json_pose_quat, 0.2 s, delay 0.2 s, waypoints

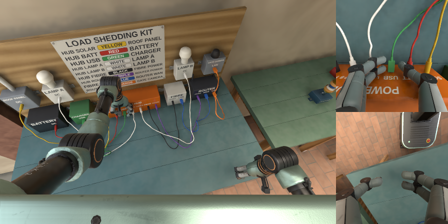R 262 -339 77, 0 0 -100, 0 100 0, 36, tips 0 -27 130, 12 26 130, -12 26 130. L 578 236 54, 0 0 -100, -20 98 0, 26, tips 0 22 145, 12 -21 146, -12 -21 147. Base. Head 0 58. Camera 122 -1 816, 52 0 -85, 0 -100 0
{"right": {"position": [0.262, -0.339, 0.077], "rotation": [0.001, 0.001, -1.000, 0.000], "gripper": 0.036, "thumb": [0.000, -0.027, 0.130], "index": [0.012, 0.026, 0.130], "middle": [-0.012, 0.026, 0.130]}, "left": {"position": [0.578, 0.236, 0.054], "rotation": [0.001, 0.102, -0.995, 0.001], "gripper": 0.026, "thumb": [0.000, 0.022, 0.145], "index": [0.012, -0.021, 0.146], "middle": [-0.012, -0.021, 0.147]}, "base": [0.000, 0.000, 0.000], "head": [0.001, 1.020]}

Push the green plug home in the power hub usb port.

{"right": {"position": [0.261, -0.338, 0.077], "gripper": 0.037, "index": [0.012, 0.027, 0.130], "middle": [-0.012, 0.027, 0.130]}, "left": {"position": [0.577, 0.236, 0.046], "rotation": [-0.001, 0.100, -0.995, 0.001], "index": [0.012, -0.021, 0.147]}, "base": [0.001, 0.000, 0.000], "head": [-0.001, 1.018]}
